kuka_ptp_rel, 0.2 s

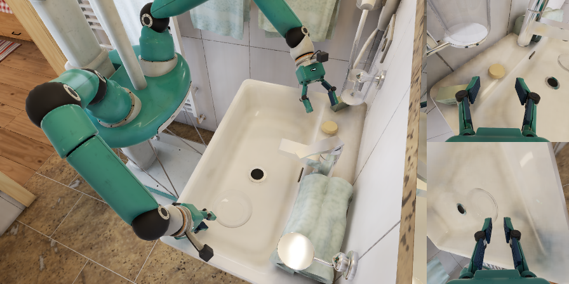R joints 33 40 83 13 53 -16, 521 -386 84, 17 44 -88, -40 -79 -47, 24. L joints 2 55 77 70 29 63, 718 56 150, 55 -66 -52, -77 -64 0, 70. Torso joints 493. Camera 736 -598 797, -34 51 -79, 90 41 -12

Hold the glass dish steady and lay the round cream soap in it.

R: PTP_REL {A1 -0.07, A2 0.33, A3 0.08, A4 0.05, A5 -0.39, A6 -0.01}
L: PTP_REL {A1 -0.04, A2 0.84, A3 -1.02, A4 -0.27, A5 0.15, A6 0.87}
